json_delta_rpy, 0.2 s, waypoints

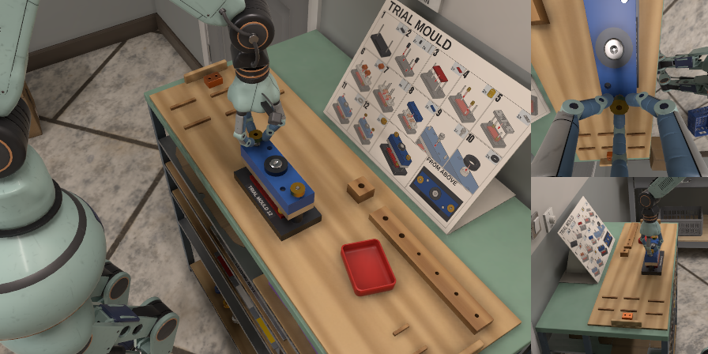R 334 -267 132, 1 0 -100, -56 83 -1, 22, tips 0 -18 147, 16 9 146, -17 9 146. Base. Camera -225 -749 848, 51 42 -75, 62 -79 -2

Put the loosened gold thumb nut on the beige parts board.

{"arm": {"position": {"x": 0.8, "y": 3.5, "z": 17.0}, "rotation": {"roll": 0.0, "pitch": 0.0, "yaw": -5.0}, "grip": 0.05, "thumb": {"thumb_x": 0.0, "thumb_y": 8.8, "thumb_z": -3.7}, "index": {"index_x": -9.9, "index_y": -6.0, "index_z": -5.0}, "middle": {"middle_x": 10.3, "middle_y": -6.5, "middle_z": -5.0}}, "base": {"forward": 0.0, "left": 0.2, "turn_left": 0.0}}
